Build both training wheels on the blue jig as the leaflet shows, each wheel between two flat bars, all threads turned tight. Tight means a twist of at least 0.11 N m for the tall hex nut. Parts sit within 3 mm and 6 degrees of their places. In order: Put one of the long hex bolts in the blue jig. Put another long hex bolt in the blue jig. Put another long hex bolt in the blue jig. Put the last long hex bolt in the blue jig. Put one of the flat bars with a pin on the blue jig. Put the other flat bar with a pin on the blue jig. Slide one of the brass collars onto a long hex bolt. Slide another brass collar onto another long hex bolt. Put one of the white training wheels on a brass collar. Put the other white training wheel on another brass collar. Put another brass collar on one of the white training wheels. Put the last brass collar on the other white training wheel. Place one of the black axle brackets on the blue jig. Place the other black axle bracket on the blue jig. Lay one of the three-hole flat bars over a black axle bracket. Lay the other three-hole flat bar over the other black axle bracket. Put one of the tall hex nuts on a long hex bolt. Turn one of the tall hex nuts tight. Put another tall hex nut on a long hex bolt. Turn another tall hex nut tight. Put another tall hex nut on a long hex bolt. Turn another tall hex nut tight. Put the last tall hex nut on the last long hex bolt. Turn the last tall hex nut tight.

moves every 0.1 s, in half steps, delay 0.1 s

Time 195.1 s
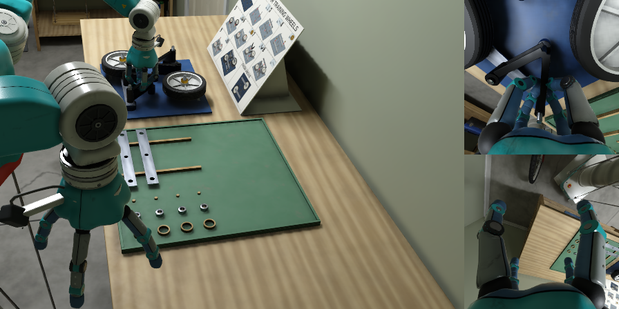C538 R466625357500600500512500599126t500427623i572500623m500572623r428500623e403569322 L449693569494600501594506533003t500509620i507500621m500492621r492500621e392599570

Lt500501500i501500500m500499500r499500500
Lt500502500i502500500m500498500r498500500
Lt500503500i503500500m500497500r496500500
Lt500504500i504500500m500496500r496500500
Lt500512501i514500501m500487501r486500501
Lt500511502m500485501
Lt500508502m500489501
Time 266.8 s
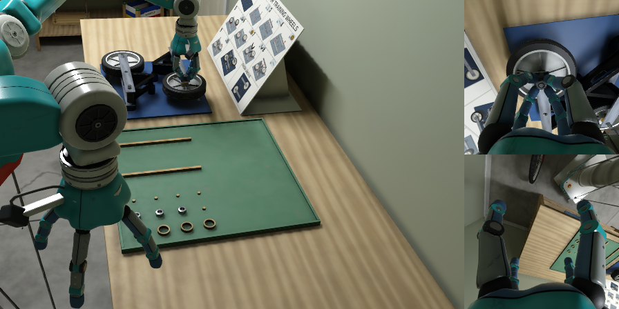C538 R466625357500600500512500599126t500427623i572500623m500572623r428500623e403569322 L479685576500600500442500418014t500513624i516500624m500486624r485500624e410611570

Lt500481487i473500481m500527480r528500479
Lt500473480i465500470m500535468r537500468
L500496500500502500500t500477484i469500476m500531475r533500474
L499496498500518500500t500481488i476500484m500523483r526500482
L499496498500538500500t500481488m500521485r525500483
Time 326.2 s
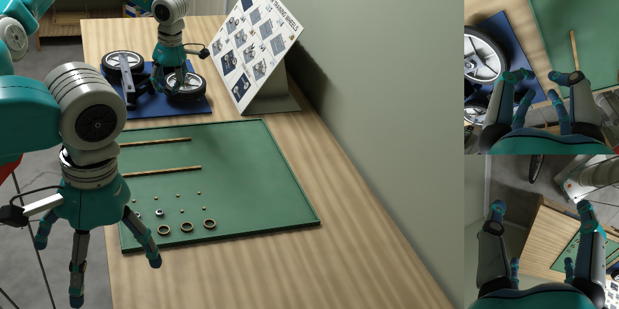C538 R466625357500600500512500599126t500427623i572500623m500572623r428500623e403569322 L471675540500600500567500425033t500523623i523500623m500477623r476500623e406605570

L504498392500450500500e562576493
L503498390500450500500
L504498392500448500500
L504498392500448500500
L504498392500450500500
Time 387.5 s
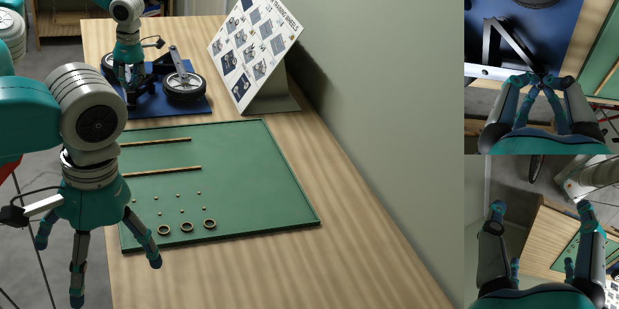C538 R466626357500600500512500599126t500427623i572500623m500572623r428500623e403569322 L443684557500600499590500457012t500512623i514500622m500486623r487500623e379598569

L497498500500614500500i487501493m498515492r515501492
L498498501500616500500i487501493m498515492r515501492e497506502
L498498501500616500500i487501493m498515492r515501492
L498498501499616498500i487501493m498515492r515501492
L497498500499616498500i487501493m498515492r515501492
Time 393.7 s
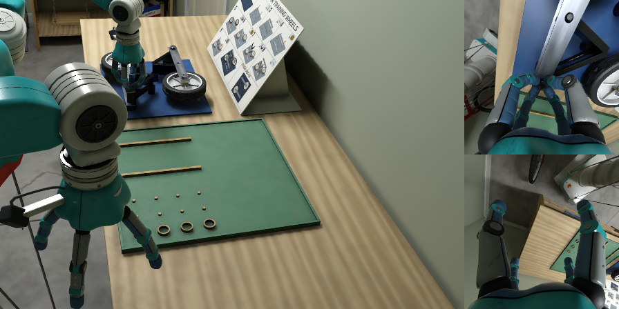C538 R466626357500600500512500599126t500427623i572500623m500572623r428500623e403569322 L443684557500600500528500596013t500513623i513500622m500487623r486500622e380597569

L500496500500616500500t500491495m500516491r513500494e497506502
L500498500500616500500
L499498498500614500500
L499496498500614500500t500493496i490500495m500514493r511500495e497504502
L499496498499616498500t500494497i491500496m500513494r509500496
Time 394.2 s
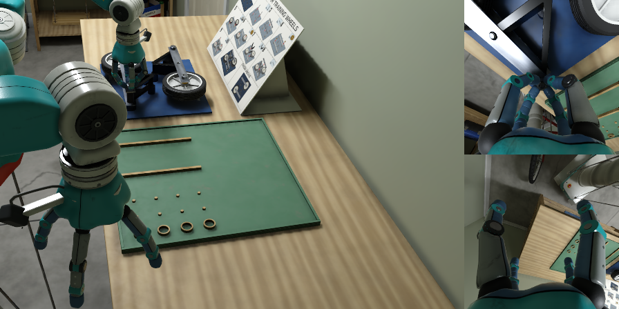C538 R466625357500600500512500599126t500427623i572500623m500572623r428500623e403569322 L443684557500600500597500522013t500513622i513500622m500487623r486500623e380598569

L500498500499616498500i492500496m500512494r508500496
L497498500500616500500i491500496m500513493r509500495
L499498498500614500500i492500497m500512494r509500496e497506502
L499498498500616500500i491500496m500513493
L500496500500616500500t500493496i490500495m500514492r510500495
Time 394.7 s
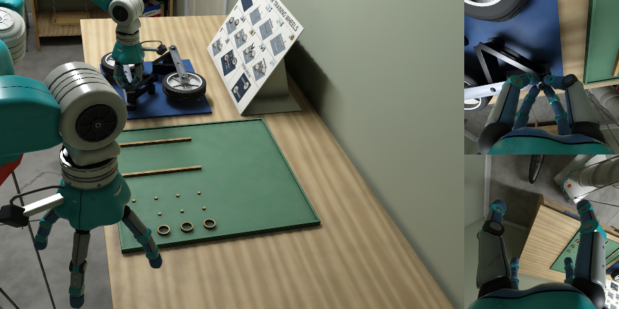C538 R466626357500600500512500599126t500427623i572500623m500572623r428500623e403569322 L443684557500600500567500426013t500514622i513500623m500487623r486500622e379598569

L497498500500616500500t500492496i489500494m500515492r512500494e498504501
L497498500500616500500t500491495i487500494m500517491r513500493
L497498500500616500500t500492496i489500495m500515492r512500494
L498496501500614500500t500491495i488500494m500516491r513500493e498506501
L500496500500614500500
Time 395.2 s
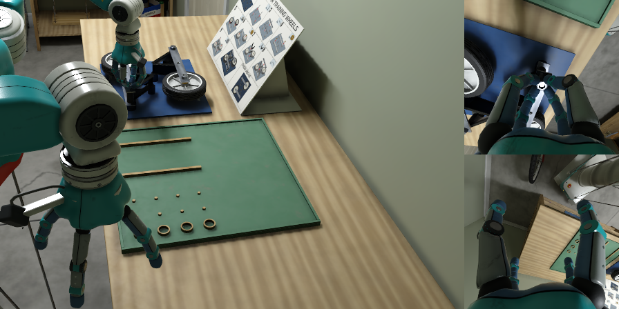C538 R466625357500600500512500599126t500427623i572500623m500572623r428500623e403568322 L443684557501600500467500406013t500514622i513500623m500487623r486500622e379599570

L498498501500616500500
L497498500500614500500t500494497i492500496m501512494r508500496e498504501
L497496500501596502500t500493496i491500495m501513493r510500495
L498496501500576500500t500494497i492500496m500511494r508500496
L498498501500544500500t500498499i497500499m500504498r503500499
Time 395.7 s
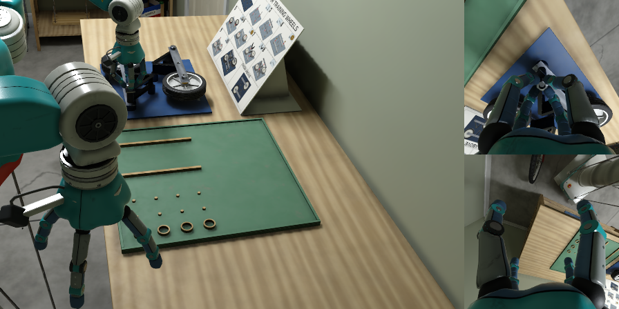C538 R466625357500600500512500599126t500427623i572500623m500572623r428500623e403568322 L443684557501600500403501477013t500514622i513500623m500487623r486500622e378600570

Lt500501500i501500500m500499500r499500500
Lt500502500i502500500m500498500r498500500
Lt500503500i503500500m500497500r497500500
Lt500504500i504500500m500496500r496500500
Lt500507500i508500500m500491499r493500500
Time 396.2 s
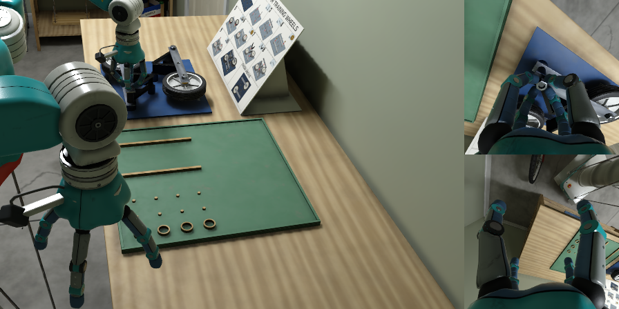C538 R466625357500600500512500599126t500427623i572500623m500572623r428500623e403568322 L443684557501600500400501496018t500516622i515500623m500485624r484500623e378600570

Lm500493499
hold
hold
hold
Lr499500500
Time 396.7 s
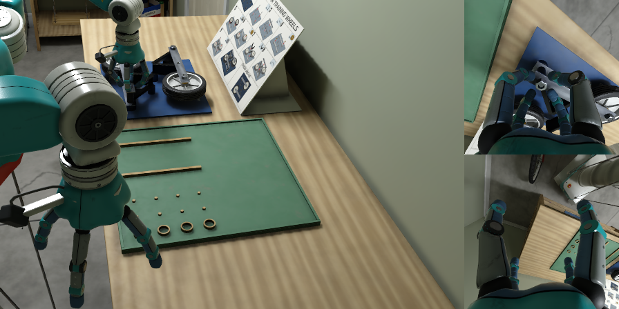C538 R466625357500600500512500599126t500427623i572500623m500572623r428500623e403568322 L443685557501600500400501496033t500523622i523500623m500477623r477500623e378600570

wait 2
L499496498500472500500
L499494498500440500500
L499496498500414500500e500502500
L500498500500396500500
L498498501500386500500
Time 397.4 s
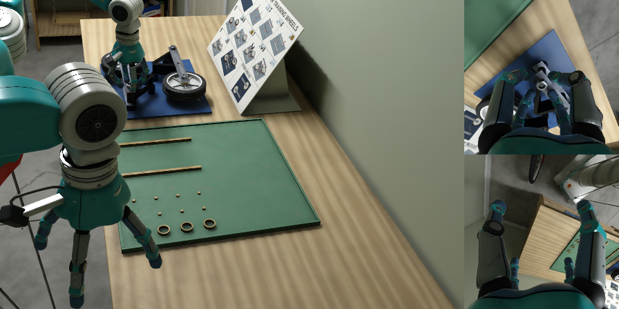C538 R466626357500600500512500599126t500427623i572500623m500572623r428500623e403569322 L443684557500600500413500450033t500523622i523500623m500477623r477500623e378600570

L498498501500384500500e500498500
L500498500500386500500
L500498500500384500500
L500498500500384500500e500498500
L497498500500384500500
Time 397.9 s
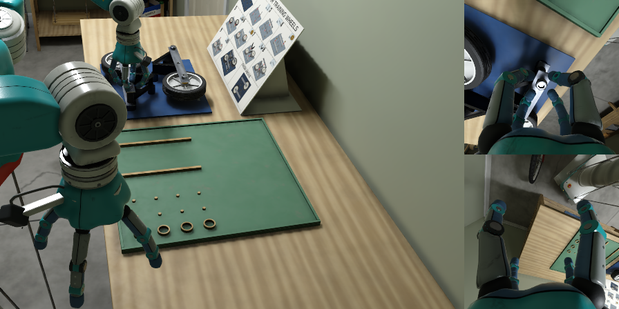C538 R466625357500600500512500599126t500427623i572500623m500572623r428500623e403569322 L443684557500600500502500400033t500523622i523500623m500477623r477500623e379599570

L498496501502384499500
L497498500502386499500e497498500
L499498498500384500500
L500498500500384500500
L500498500500384500500
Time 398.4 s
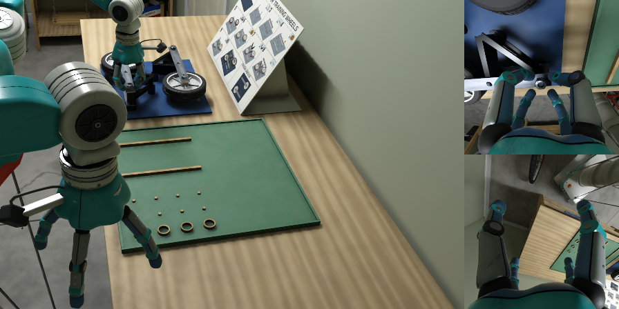C538 R466625357500600500512500599126t500427623i572500623m500572623r428500623e403569322 L443684557500600500588500453033t500523622i523500623m500477623r477500623e379599569

L500498500500386500500e498500501
L498496501500384500500
L498496501502386499500
L497498500502386499500
L500498500500384500500e500500500
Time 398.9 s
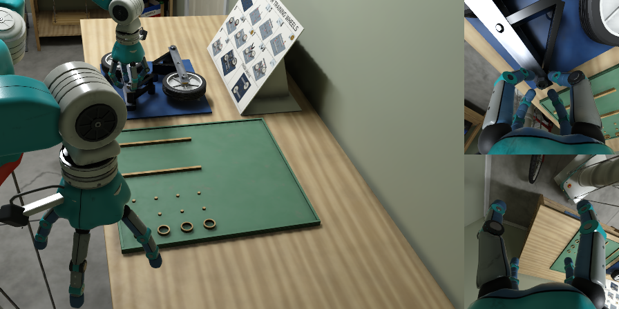C538 R466625357500600500512500599126t500427623i572500623m500572623r428500623e403569322 L443684557500600500584500554033t500523622i523500623m500477623r477500623e379597569

L500498500500384500500
L500498500500386500500
L497498500500384500500
L498498501500384500500t500497500i497500500m500503500r503500500e500500500
L500498500500384500500i496500500m500504500r504500500
